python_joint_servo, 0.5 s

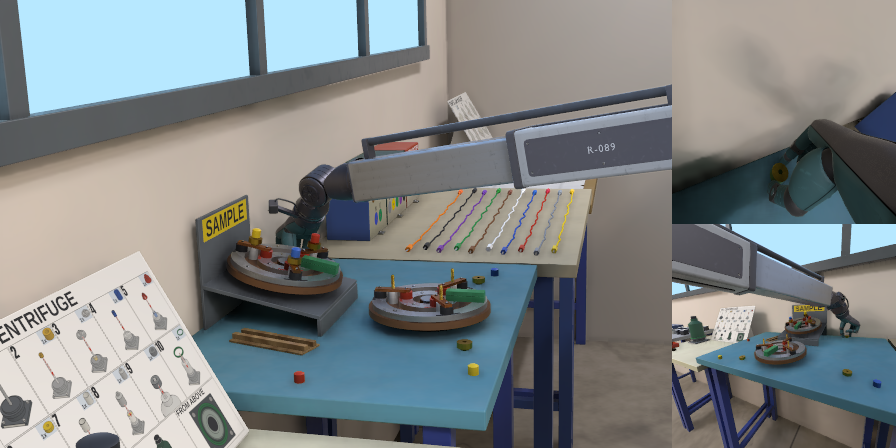R joints 22 80 318 -16 -44 46, 889 -348 865, 17 12 -98, 57 -82 0, 9, tips 15 28 122, 15 67 123, 6 36 87, -9 32 78, -18 32 70. Torso joints 700. Base. Camera 248 1455 1369, 27 -94 -21, -96 -27 -4
arm.servo_j([0.376, 1.391, 0.318, -0.288, -0.765, 0.797])
arm.gripper.move(0.009)
arm.move_thumb(0.015, 0.028, 0.122)
arm.move_index(0.015, 0.067, 0.123)
arm.move_middle(0.006, 0.036, 0.087)
arm.move_ring(-0.009, 0.032, 0.078)
arm.move_little(-0.018, 0.032, 0.070)
torso.move(0.700)
base.move(0.000, 0.000, 0.000)

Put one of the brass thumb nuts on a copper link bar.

arm.servo_j([0.376, 1.389, 0.319, -0.291, -0.761, 0.800])
arm.gripper.move(0.000)
arm.move_thumb(0.016, 0.045, 0.116)
arm.move_index(0.018, 0.049, 0.118)
arm.move_middle(0.006, 0.034, 0.083)
arm.move_ring(-0.009, 0.031, 0.074)
arm.move_little(-0.016, 0.031, 0.066)
